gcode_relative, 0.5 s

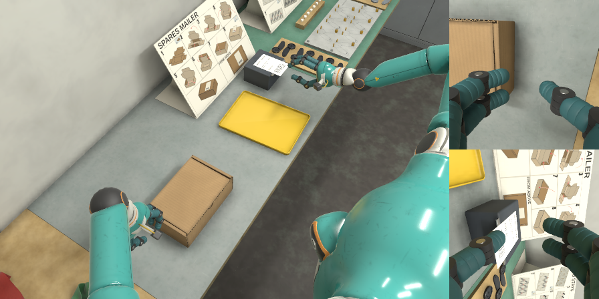R 541 -519 949, 96 7 -28, 28 1 96, 36, tips 0 -27 146, 12 26 147, -12 26 147. L 526 220 956, 1 -28 -96, -4 96 -28, 29, tips 0 24 146, 12 -22 147, -12 -22 146. Base. Camera 96 469 1881, 37 -49 -79, -80 -60 -1

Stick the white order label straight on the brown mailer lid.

T1 G91 G1 X4.4 Y-12.6 Z-5.7 A0.0 B-0.6 C0.3 S36.3
T2 G91 G1 X0.0 Y0.0 Z0.0 A0.0 B0.0 C0.0 S29.4
